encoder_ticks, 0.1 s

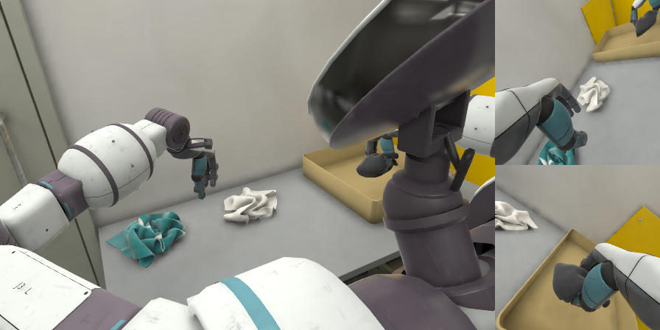R joints 77 74 -43 96 69 -62 20, 756 -542 142, -1 1 -100, 100 0 -1, 19, tips 21 35 153, 30 73 155, 6 75 154. L joints 115 38 -81 96 75 -61 21, 819 36 211, 0 0 -100, -77 64 -1, 45, tips 21 -25 153, 30 -91 154, 6 -91 154. Torso joints 405. Base. Camera -63 264 704, 83 -34 -44, -42 -91 -8
2926,2887,1560,3145,2831,1346,2272,19,21,35,153,30,73,155,6,75,154,3360,2480,1128,3140,2900,1349,2281,45,21,-25,153,30,-91,154,6,-91,154,405,0,0,2048

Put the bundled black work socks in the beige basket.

2883,2883,1551,3128,2813,1400,2270,16,22,37,152,30,73,155,6,74,154,3360,2480,1128,3139,2900,1349,2281,45,21,-25,153,30,-91,154,6,-91,154,405,0,0,2048
